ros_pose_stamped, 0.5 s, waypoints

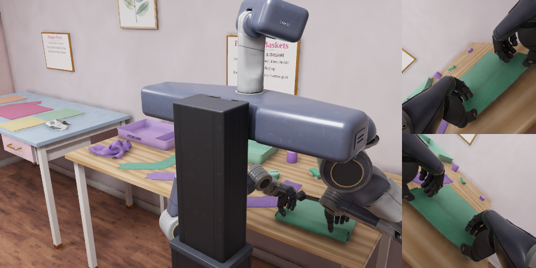R 417 -87 57, 21 4 -98, 95 23 21, 28, tips 15 25 124, 21 69 125, 4 68 125, -13 69 121, -28 71 109. L 406 74 57, 21 -2 -98, -97 11 -21, 27, tips 15 -26 124, 21 -68 125, 4 -68 126, -13 -69 122, -28 -71 109. Base. Camera -668 -458 751, 71 62 -32, 65 -76 -2
right_pose: {position: {x: 0.4170, y: -0.0869, z: 0.0568}, orientation: {x: 0.617, y: 0.780, z: 0.082, w: 0.067}}
right_gripper: {position: 0.0283}
right_thumb: {thumb_x: 0.0150, thumb_y: 0.0252, thumb_z: 0.1244}
right_index: {index_x: 0.0212, index_y: 0.0687, index_z: 0.1251}
right_middle: {middle_x: 0.0038, middle_y: 0.0684, middle_z: 0.1251}
right_ring: {ring_x: -0.0127, ring_y: 0.0687, ring_z: 0.1213}
right_little: {little_x: -0.0278, little_y: 0.0709, little_z: 0.1090}
left_pose: {position: {x: 0.4062, y: 0.0744, z: 0.0566}, orientation: {x: -0.661, y: 0.743, z: -0.076, w: 0.072}}
left_gripper: {position: 0.0272}
left_thumb: {thumb_x: 0.0152, thumb_y: -0.0261, thumb_z: 0.1239}
left_index: {index_x: 0.0210, index_y: -0.0682, index_z: 0.1249}
left_middle: {middle_x: 0.0040, middle_y: -0.0684, middle_z: 0.1257}
left_ring: {ring_x: -0.0128, ring_y: -0.0694, ring_z: 0.1220}
left_little: {little_x: -0.0276, little_y: -0.0707, little_z: 0.1091}
base: {forward: 0.0000, left: 0.0000, turn_left: 0.000}

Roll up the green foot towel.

right_pose: {position: {x: 0.4108, y: -0.0868, z: 0.0255}, orientation: {x: 0.607, y: 0.774, z: 0.131, w: 0.124}}
right_gripper: {position: 0.0281}
right_thumb: {thumb_x: 0.0153, thumb_y: 0.0254, thumb_z: 0.1240}
right_index: {index_x: 0.0207, index_y: 0.0684, index_z: 0.1252}
right_middle: {middle_x: 0.0038, middle_y: 0.0679, middle_z: 0.1247}
right_ring: {ring_x: -0.0127, ring_y: 0.0686, ring_z: 0.1214}
right_little: {little_x: -0.0278, little_y: 0.0708, little_z: 0.1090}
left_pose: {position: {x: 0.4008, y: 0.0740, z: 0.0254}, orientation: {x: -0.654, y: 0.736, z: -0.122, w: 0.130}}
left_gripper: {position: 0.0279}
left_thumb: {thumb_x: 0.0152, thumb_y: -0.0251, thumb_z: 0.1239}
left_index: {index_x: 0.0210, index_y: -0.0687, index_z: 0.1250}
left_middle: {middle_x: 0.0037, middle_y: -0.0685, middle_z: 0.1256}
left_little: {little_x: -0.0275, little_y: -0.0706, little_z: 0.1090}
base: {forward: 0.0000, left: -0.0001, turn_left: 0.000}
